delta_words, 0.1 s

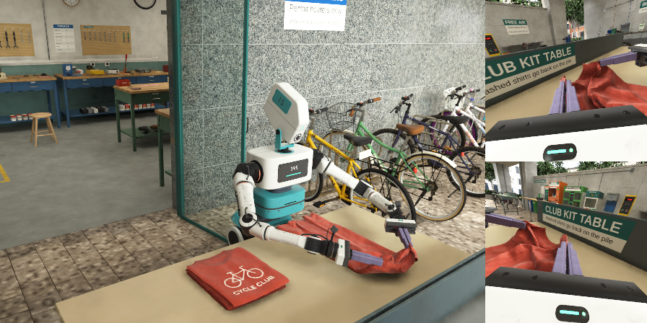R 547 851 1446, 97 14 -22, -22 1 -97, 3. L 712 851 1581, -9 15 -99, -100 -2 9, 4. Base. Camera 1741, 1 30 95, 100 -2 0

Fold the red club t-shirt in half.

R left 9 up 11 away 11 tipnear 2 cw 3 tipright 5 close 1 L left 8 up 12 away 11 tipnear 5 ccw 3 tipright 1 close 1 B500500500
